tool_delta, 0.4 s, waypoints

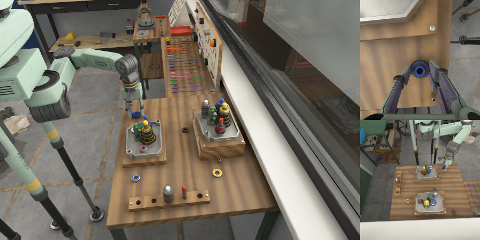R -229 681 867, 0 100 0, -100 0 -1, 41. Base. Camera 708, -2 65 76, 100 3 0

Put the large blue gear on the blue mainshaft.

R537482426500500518490 B499500500
